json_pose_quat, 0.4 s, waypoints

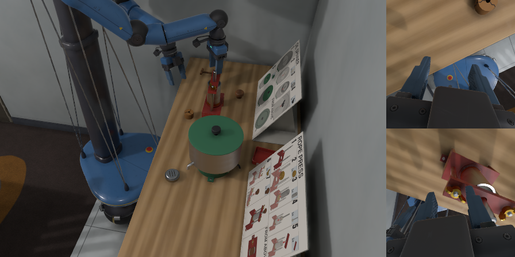R 502 175 221, 0 0 -100, 81 -59 0, 48. L 319 149 104, 33 -10 -94, -28 -96 0, 64. Base. Camera 1049 -928 1083, -36 60 -71, 86 51 0
{"right": {"position": [0.502, 0.175, 0.221], "rotation": [0.001, 0.892, 0.451, -0.001], "gripper": 0.048}, "left": {"position": [0.319, 0.149, 0.104], "rotation": [0.026, 0.975, -0.141, 0.172], "gripper": 0.064}, "base": [0.000, 0.000, 0.000]}

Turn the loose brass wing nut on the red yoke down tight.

{"right": {"position": [0.509, 0.171, 0.212], "rotation": [0.000, 0.893, 0.451, -0.001], "gripper": 0.008}, "left": {"position": [0.319, 0.150, 0.104], "rotation": [0.027, 0.975, -0.141, 0.171]}}
